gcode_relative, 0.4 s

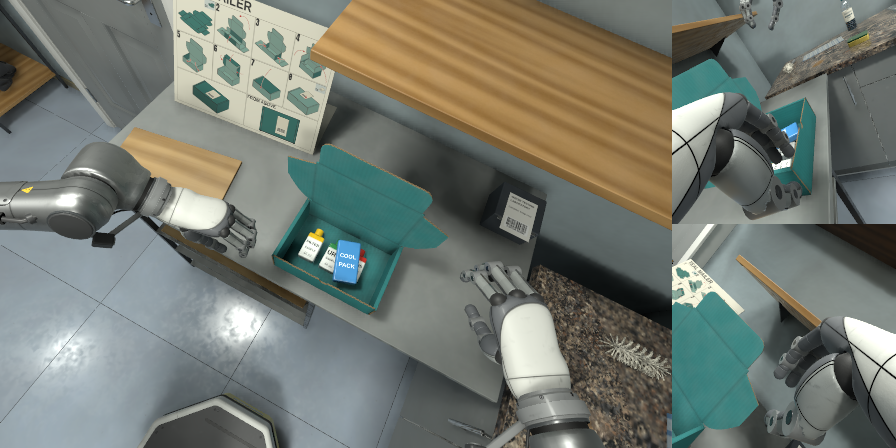R 695 -267 300, 53 23 -82, 69 45 57, 35, tips 14 25 134, 25 77 135, 7 76 135, -12 77 131. L 620 123 144, 1 -32 -95, -36 88 -30, 29, tips 15 -29 133, 25 -73 135, 6 -76 135, -11 -77 131. Base. Camera 502 -82 738, 40 8 -91, 45 -89 12

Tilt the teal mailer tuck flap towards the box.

T1 G91 G1 X58.7 Y50.6 Z52.8 A6.2 B-5.8 C-9.9 S34.4
T2 G91 G1 X22.1 Y-3.4 Z-10.3 A-12.3 B-7.6 C-9.5 S34.7
T2 M100 (thumb) 0.0 -0.7 0.1
T2 M100 (index) -0.5 -0.9 -0.5
